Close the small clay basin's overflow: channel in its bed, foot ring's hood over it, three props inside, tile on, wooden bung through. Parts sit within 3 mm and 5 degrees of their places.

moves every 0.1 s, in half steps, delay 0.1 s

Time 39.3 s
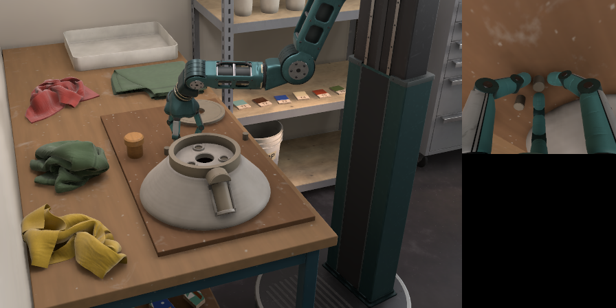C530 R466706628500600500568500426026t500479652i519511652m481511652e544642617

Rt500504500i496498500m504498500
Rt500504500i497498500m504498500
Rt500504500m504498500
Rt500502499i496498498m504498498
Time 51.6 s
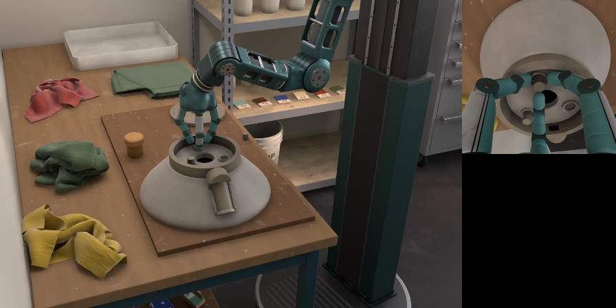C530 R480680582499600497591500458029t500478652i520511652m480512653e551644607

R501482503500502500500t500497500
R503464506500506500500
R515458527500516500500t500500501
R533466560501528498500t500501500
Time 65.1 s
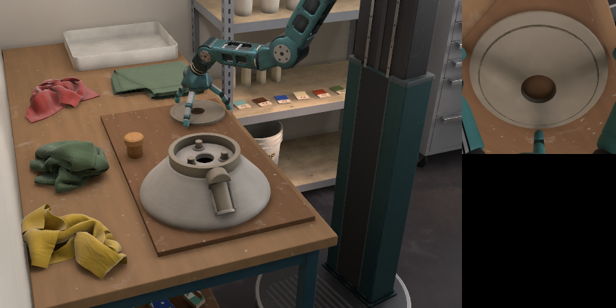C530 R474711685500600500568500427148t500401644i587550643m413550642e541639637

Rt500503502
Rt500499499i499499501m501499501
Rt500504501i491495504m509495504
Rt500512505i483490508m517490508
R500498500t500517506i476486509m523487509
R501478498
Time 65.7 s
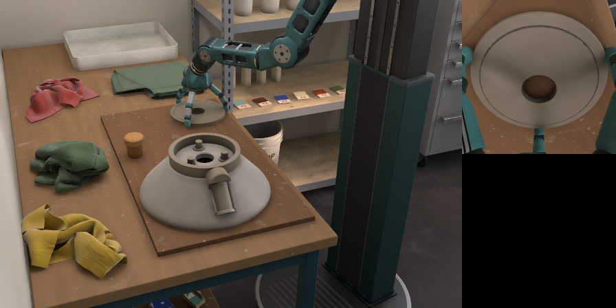C530 R474710684500600500568500427148t500404645i582547646m417548645e541639637

R500454491t500516506i478487508
R498428471502500501500
R504414445i479487508
R507416423i479487508
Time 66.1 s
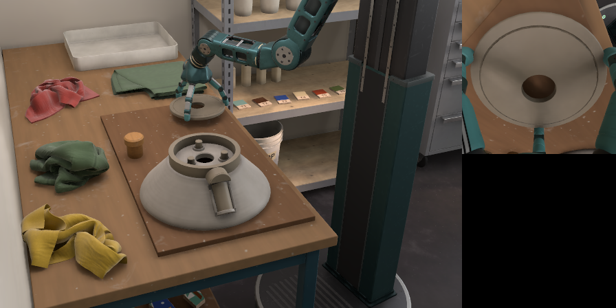C530 R474702682500600500568500426148t500405645i581547646m418548646e543640635

R507428410500498500500
R508442401
R508448397
R507454394
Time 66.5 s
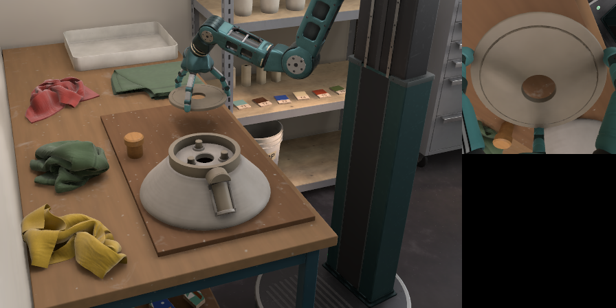C530 R476686661499600501568501427148t500405645i581547646m418548646e550644625

R507458394498498499500
R508464392
R508468389t500517506i480487508m521487508
R509472388i480487508m521486508
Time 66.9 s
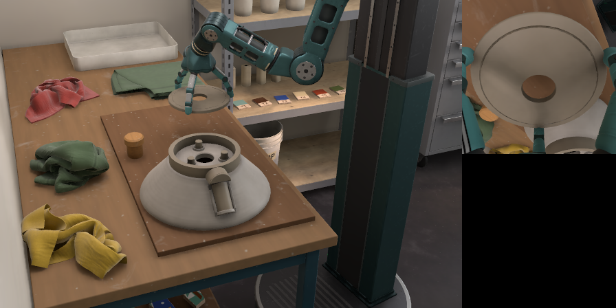C530 R478678639499600501569501428148t500405645i581547646m418548646e552645619

R509474388498498499500i480487508m521486508
R509476388i480487508m521486508
R507478387i480487508m520486508
R507480387500498500500i480487508m520486508
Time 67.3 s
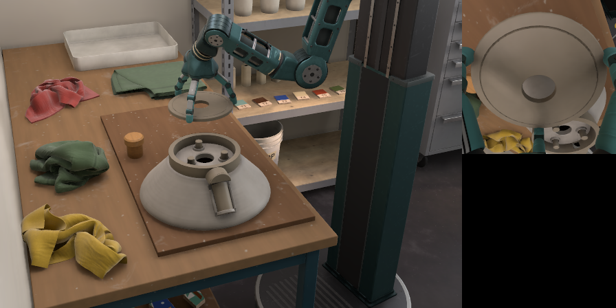C530 R480673615500600500570501428148t500405645i581547646m418548645e551644613

R509484388i480487508m520486508
R509490388498498499500i480487508m520486508
R509494388i481487508m520486508
R508502389i481487508m520486508
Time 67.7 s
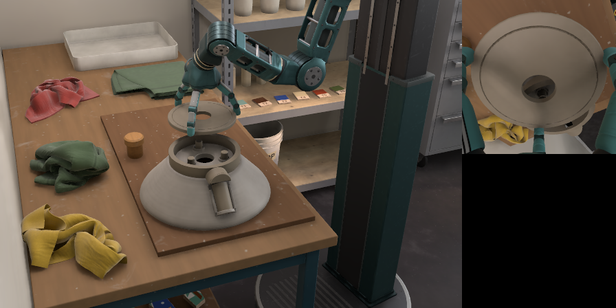C530 R482671591499600501570501429148t500405645i581547646m417548645e547642604

R507512398i481487508m520486509
R508522426i481487508m520486509
R505524459i481487508m520486509
R502516485i481487508m520485509
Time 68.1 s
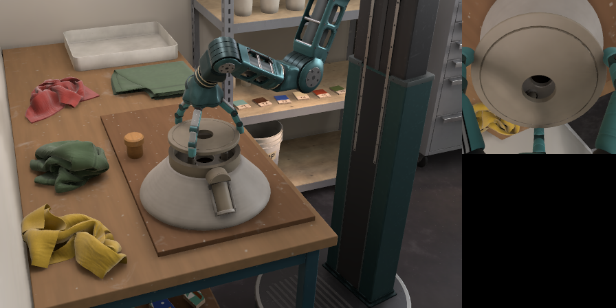C530 R484674572500600501570501429148t500405645i581547646m417548645e545640597

R499502497i481487507m520485508
Rt500517506i481487507m520485508
R500496500i481487507m520485508
R500500500i481487508m520485508
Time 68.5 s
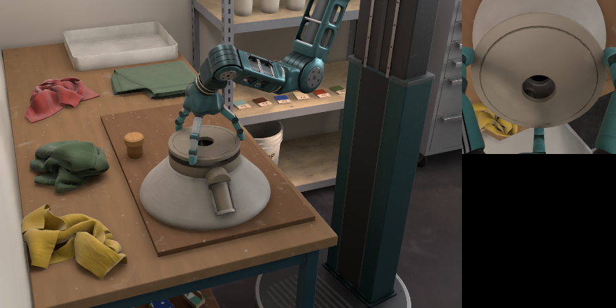C530 R484676571500600500570500429148t500405645i581547646m417548645e545640597

R500506500i481487508m520485508
R502512501i482487508m520485508
R502514501i481487508m519485508
R502514501i481487508m519485508
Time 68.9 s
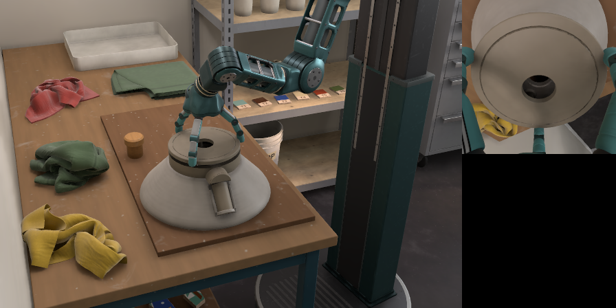C530 R484678571500600500570500429148t500405645i581547646m417548645e545640598

Ri482487508m519485509
R500500500i482487508m519485509
Rt500518507i482487508m519485509
Ri482487508m519485509
R500500500t500513505i486490506m514489507
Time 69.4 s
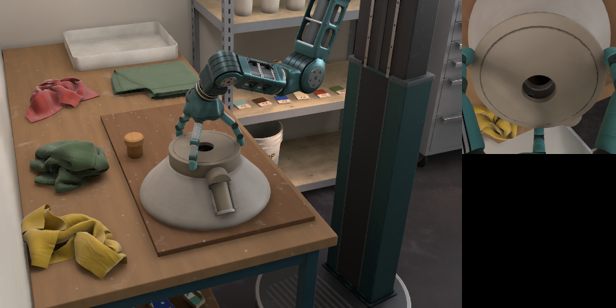C530 R484680571500600500570500429148t500405645i582547646m417548645e546640598

Rt500504502i496497503m505496503
Rt500499500i501500500m499500500
Rt500499499i501501499m499501499
Rt500499498i501501498m498501498
Rt500498498i502501498m498501498
Rt500494495i505503496m495503496
Rt500491493i508505495m493504495
hold
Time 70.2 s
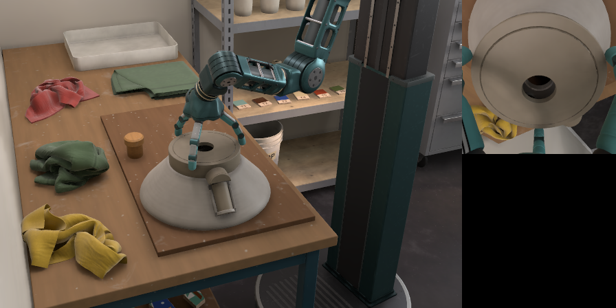C530 R484680571500600500570500429148t500399641i586550643m412551642e546640598

Rt500496497i505503497
hold
hold
R497478505500498500500t500507506i495497503m505497504
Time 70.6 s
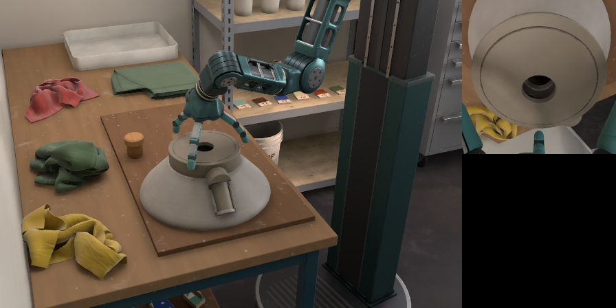C530 R484680571500600500570500429148t500394637i592553639m408553639e546640598

R489456512500496500500t500512510i490494507m510494508
R465450533500492500500t500512509m510494508
R441456556500486500500t500511507i492495506
R423472571500482500500t500510506i490494507m508495506
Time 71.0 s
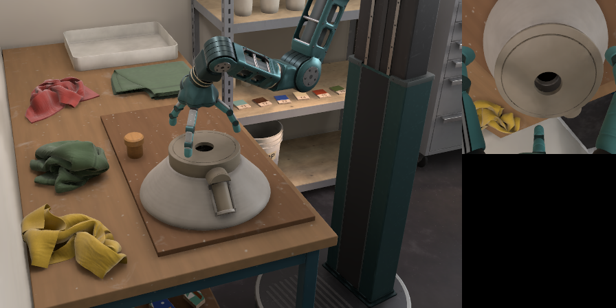C530 R477670577500600500575500434148t500407647i583548646m417548646e541639599

R417488577500480500500t500508505i489494507m511493506
R419504578500478500500t500507504i490494505m512493505
R418512575499476502500t500506502i490494503m512493503
R420520576501476503500t500507501i491495501m509495501
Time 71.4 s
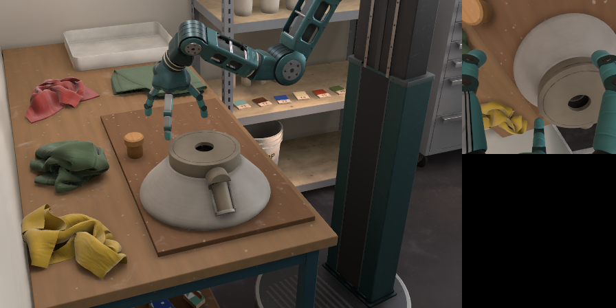C530 R459670594501600499584499447147t500417653i571541652m430540652e532636605

R420526576502476501500t500506500i489494500m510494500
R422534573502478501500t500506500i490494500m510494500
R423542571499478502500t500508500i490494500m510494500
R427550567499480502500t500509500i490494500m510494500
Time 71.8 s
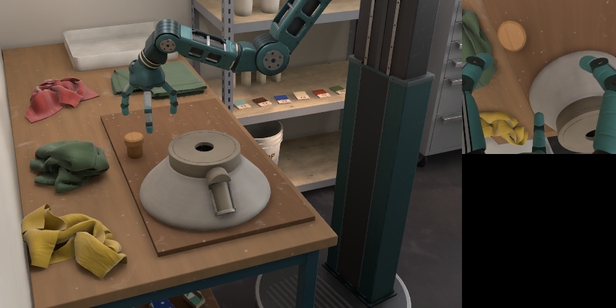C530 R442677609501600500592499462122t500425653i558534653m442533653e522631612

R437556558501484503500t500509500i490494500m510494500
R457554540501490503500t500508500i490494500m510494500
R477546519501494503500t500508500i490494500m510494500
R493526505t500509500i490494500m510494500
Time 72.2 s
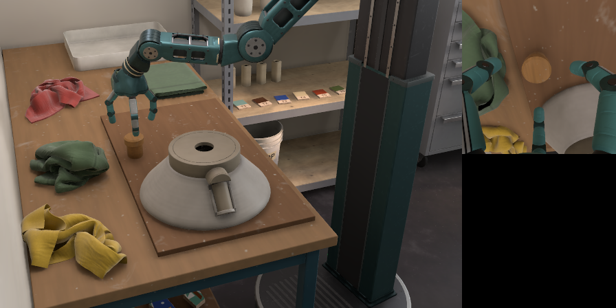C530 R433687618501600500595499469099t500435653i548527653m453527653e516626616

Rt500510500i491495500m504498500
Rt500510500i496497500m504497500
Rt500510500i497498500m503498500
Rt500510500
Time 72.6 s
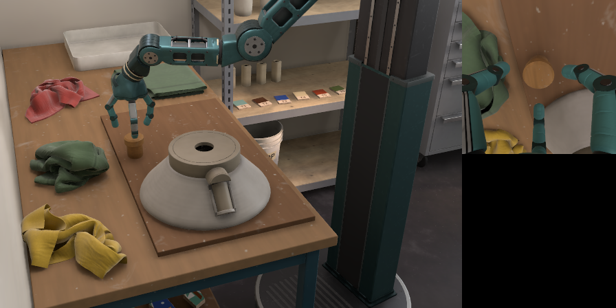C530 R432689619500600500595500470078t500449653i539522653m461523653e515626616

Rt500501499i496497499m504498499
Rt500506499i490494498m510494498
R500502500t500503500i501500500m501500500
R500512500t500507499i496498499m505497499
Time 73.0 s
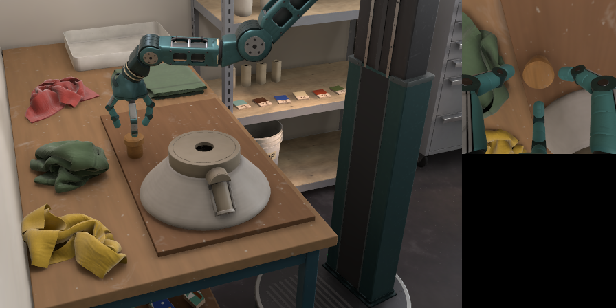C530 R432689619500600500595500470063t500455652i532519652m467519651e515626616

R498522499t500501500i505503501m495503501
R498532499
R500536500
R502530501
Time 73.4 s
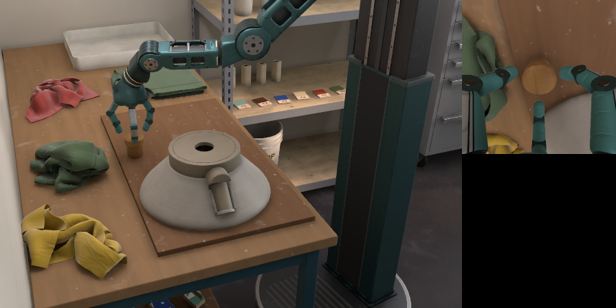C530 R432695619500600500595500470069t500457652i537521652m463521652e514624616

R499520502
R499510502500498500500
R500502500
hold
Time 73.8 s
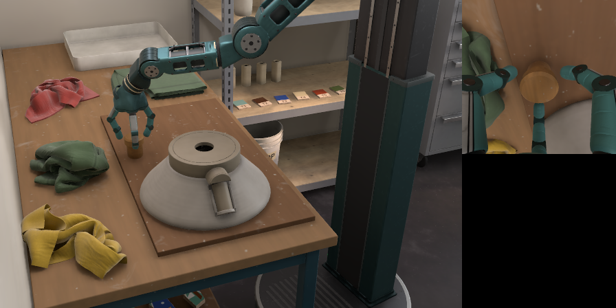C530 R432698619500600500596500471069t500457652i537521653m463522652e513624616

hold
Rt500503500i497498500m503498500
Rt500508500i492495500m508496500
Rt500508500i493496500m507496500
Rt500504500i494497499m505497499
